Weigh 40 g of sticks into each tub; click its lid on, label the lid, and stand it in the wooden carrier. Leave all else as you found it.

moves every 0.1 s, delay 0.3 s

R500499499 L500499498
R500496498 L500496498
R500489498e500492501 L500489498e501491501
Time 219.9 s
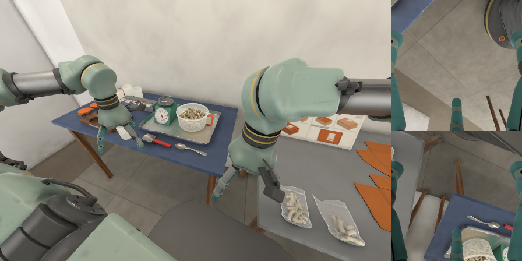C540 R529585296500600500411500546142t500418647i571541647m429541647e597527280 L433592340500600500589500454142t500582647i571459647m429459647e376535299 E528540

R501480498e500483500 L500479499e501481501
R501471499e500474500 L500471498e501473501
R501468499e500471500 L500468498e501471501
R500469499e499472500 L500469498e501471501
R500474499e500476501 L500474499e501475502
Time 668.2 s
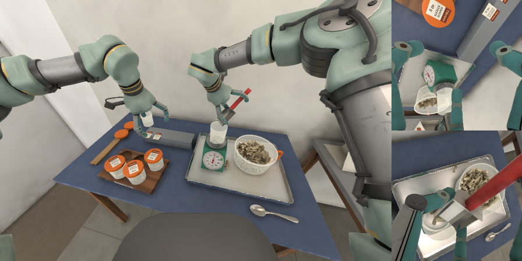C540 R534579376551578536553503416089t500489647i568541644m446542645e554510310 L457580352506596526429486569097t500556647i549472647m451472647e393533302 E500540

hold
hold
hold
hold
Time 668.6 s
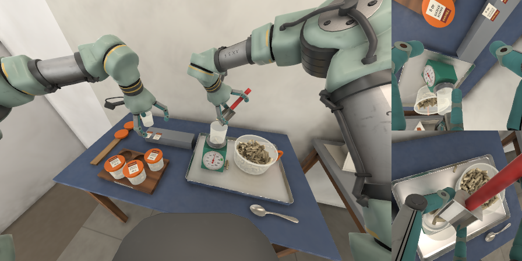C540 R534579376551578536553503416089t500489647i568541644m446542645e554510310 L457580352506596526429486569097t500556647i549472647m451472647e393533302 E500540

hold
hold
hold
hold
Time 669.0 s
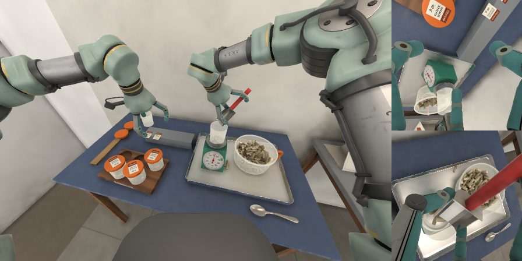C540 R534579376551578536553503416089t500489647i568541644m446542645e554510310 L457580352506596526429486569097t500556647i549472647m451472647e393533302 E500540

hold
hold
hold
hold
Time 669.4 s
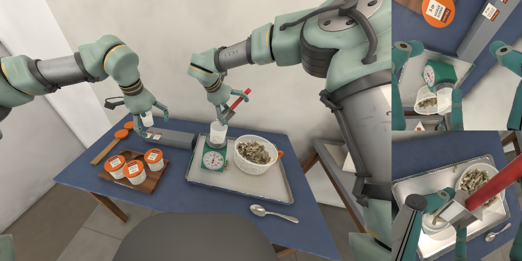C540 R534579376551578536553503416089t500489647i568541644m446542645e554510310 L457580352506596526429486569097t500556647i549472647m451472647e393533302 E500540

hold
hold
hold
hold
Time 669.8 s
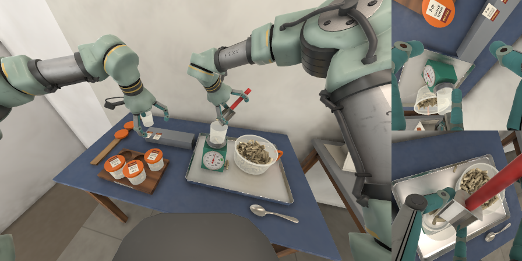C540 R534579376551578536553503416089t500489647i568541644m446542645e554510310 L457580352506596526429486569097t500556647i549472647m451472647e393533302 E500540

hold
hold
hold
hold
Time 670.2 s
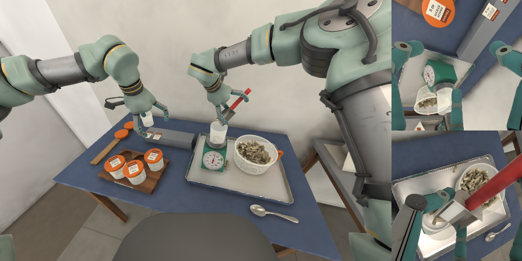C540 R534579376551578536553503416089t500489647i568541644m446542645e554510310 L457580352506596526429486569097t500556647i549472647m451472647e393533302 E500540

hold
hold
hold
hold
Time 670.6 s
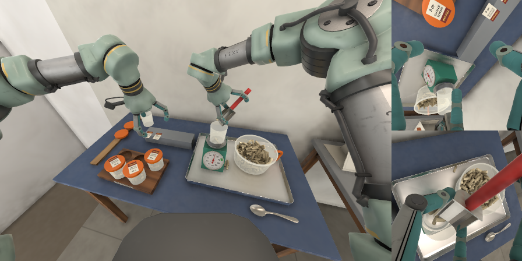C540 R534579376551578536553503416089t500489647i568541644m446542645e554510310 L457580352506596526429486569097t500556647i549472647m451472647e393533302 E500540

hold
hold
R501482499499500503500
R502468499498499506500
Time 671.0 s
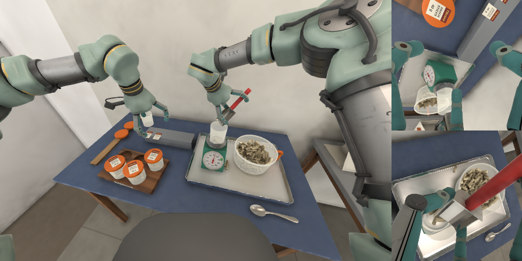C540 R534579376551578535553503416089t500489647i568541644m446542645e554510310 L457580352506596526429486569097t500556647i549472647m451472647e393533302 E500540

R508467499497491510500
R514481498497482511500
R518498498497473513500
R518508498497468513500
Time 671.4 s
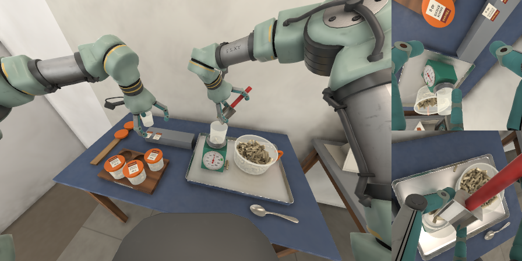C540 R534575376549580535553504416089t500489647i568541644m446542645e555508308 L457580352506596526429486569097t500556647i549472647m451472647e393533302 E500540

R517515499496465513500
R516519499495464512500
R516522499494465510500
R517525499494465507500
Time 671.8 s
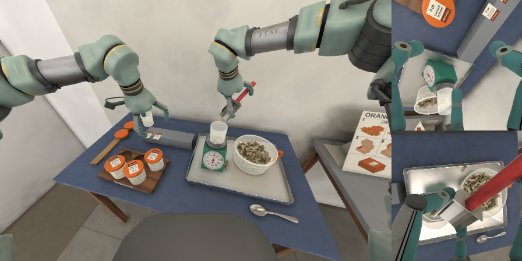C540 R538571376528587541573509432089t500489647i568541644m446542645e574507305 L457580352506596526429486569097t500556647i549472647m451472647e393533302 E500540

R517526499496465504500
R517526500499464502500
R517526500503464500500
R517526499507463498500
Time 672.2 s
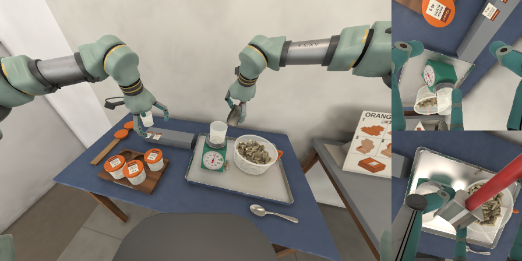C540 R542579376499591541593516466089t500489647i568541644m446542645e594517303 L457580352506596526429486569097t500556647i549472647m451472647e392533302 E500540

R517526498512463497500
R517527498517463498500
R517527498522463500500
R516527498527463503500
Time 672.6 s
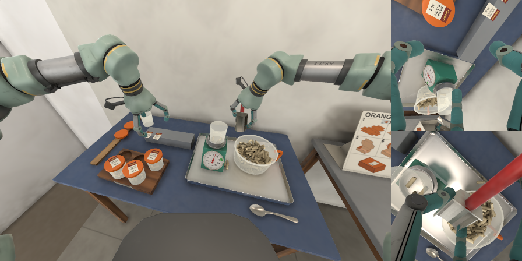C540 R548588376482591538598517508089t500489647i568541644m446542645e606528301 L457580352506596526429486569097t500556647i549472647m451472647e392533302 E500540

R515525497530467507500
R513521498530473510500
R510512498522483508500
hold
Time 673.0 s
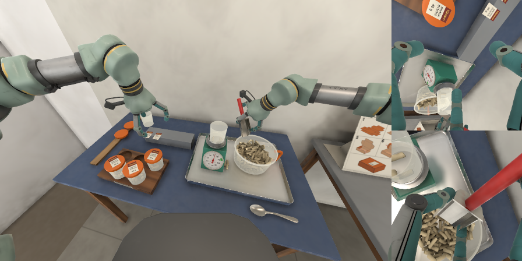C540 R553598377464581546585509552089t500489647i568541644m446542645e619541295 L457580352506596526429486569097t500556647i549472647m451472647e392533302 E500540

hold
R497498499
hold
hold
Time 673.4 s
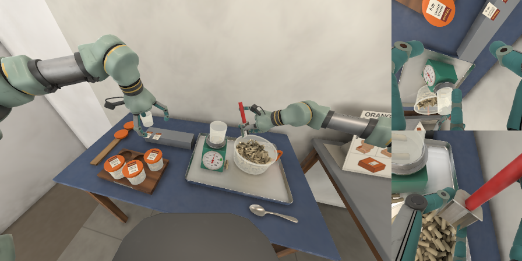C540 R556603377445563555569498572089t500489647i568541644m446542645e628555286 L456580352506596526429486569097t500556647i549472647m451472647e392533302 E500540

hold
hold
hold
R498498499
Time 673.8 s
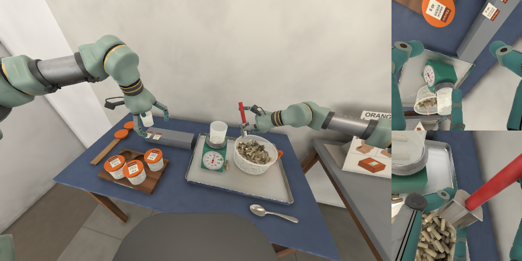C540 R556603377444562555569498572089t500489647i568541644m446542645e628555286 L457580352506596526429486569097t500556647i549472647m451472647e392533302 E500540

hold
hold
hold
R502515495
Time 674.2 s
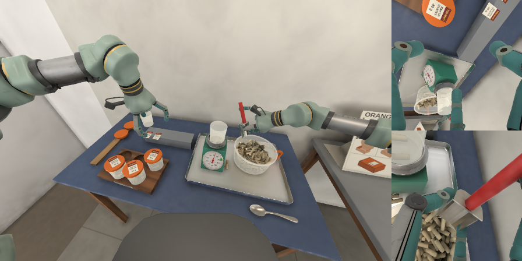C540 R556603377444562555569498572089t500489647i568541644m446542645e628555286 L456580352506596526429486569097t500556647i549472647m451472647e392533302 E500540

R504532491e502513498
R507546488e502519499
R507546488501500501500e503520496
R508540487504500502500
R509533486506500504500
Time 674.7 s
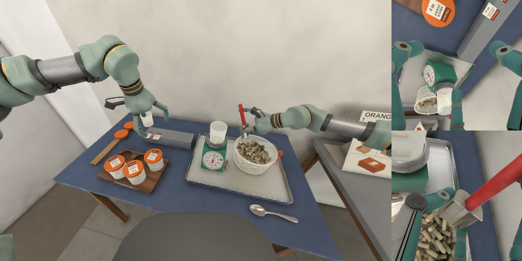C540 R556608376444563555569498572089t500489647i568541644m446542645e629557286 L457580352506596526429486569097t500556647i549472647m451472647e392533302 E500540

R507527488504500502500
R505525491499500500500
R503522495493500495500
R502520495488500492500
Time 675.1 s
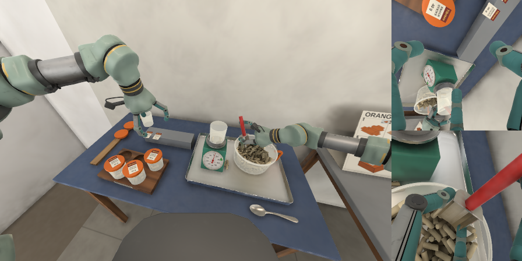C540 R559622372443559557569497572089t500489647i568541644m446542645e630563283 L456580352506596526429486569097t500556647i549472647m451472647e392533302 E500540

R503514494484500489500
R505510490483501489500
R509505484487501492500
R514503478
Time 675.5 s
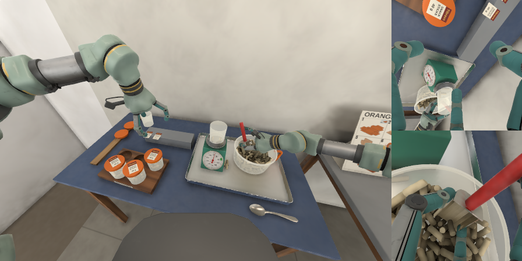C540 R561629370445564554569498573089t500489647i568541644m447542645e630565284 L456580352506596526429486569097t500556647i549472647m451472647e392533303 E500540

R515503476494500496500
R514503477492500495500
R512503480489500494500
R511503481488501493500
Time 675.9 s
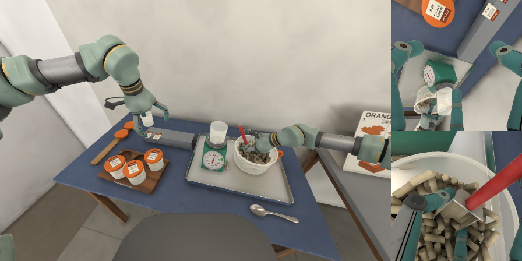C540 R564632366452576544569501572089t500489647i568541644m447542645e630561285 L457580352506596526429486569097t500556647i549472647m451472647e393533302 E500540

R511502481488501493500
R510499482490501493500
R510495483490501494500
R509491485490501494500
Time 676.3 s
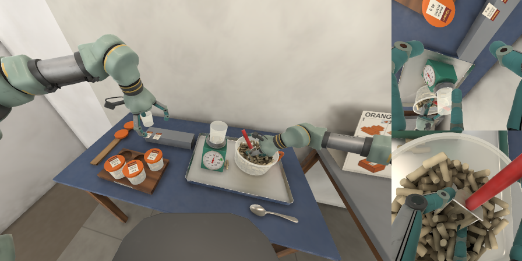C540 R568633360456582537569504572089t500489647i568541644m447542645e631559283 L457580352506596526429486569097t500556647i549472647m451472647e392533302 E500540

R507487488489501494500
R505484492489500493500e490482513
R501482497488500492500e484479520
R499482500487500491500e479476525
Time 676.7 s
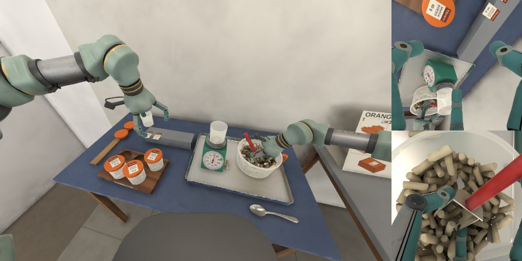C540 R571632355463588529570506572089t500489647i568541644m447542645e631556282 L457580352506596526429486569097t500556647i549472647m451472647e392533302 E500540

R497481503486500490500e474479530
R495480505485500490500e469479533
R493480508482500488500
R491480512479500486500
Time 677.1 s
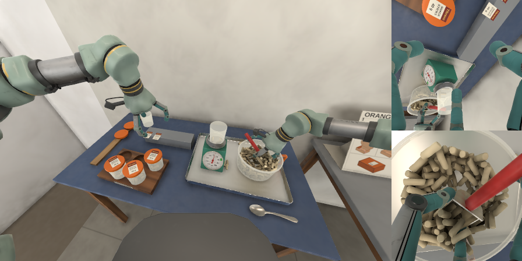C540 R572628353470594516570510570089t500489647i568541644m446542645e627550287 L456580352506596526429486569097t500556647i549472647m451472647e392533302 E500540

R488481516477500484500
R486480520477502484500e426491553
R491480517479515488500e440501540
R499478513482530493500
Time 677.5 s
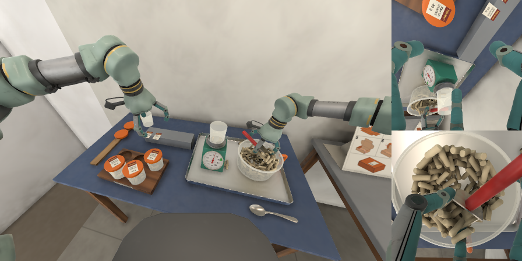C540 R571622355483599496572515568089t500489647i568541644m446542645e615542299 L456580352506596526429486569097t500556647i549472647m451472647e392533302 E500540

R508478509486542495500e478513515
R512479507487546496500e486515509
R514482505490547497500e496514506
R515486504492548498500e505509499
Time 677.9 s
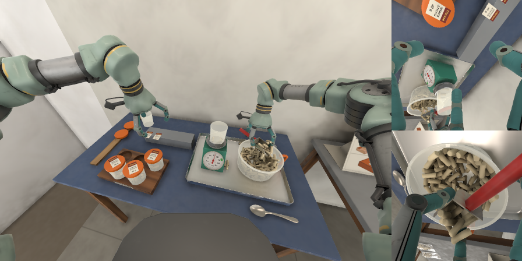C540 R569615360495596472583519553089t500489647i568541644m446542645e596540312 L457581352506596526429486569097t500556647i549472647m451472647e393533302 E500540

R516489502496548499500
R517492500498548500500
R518493498500548500500
R519495496500549500500
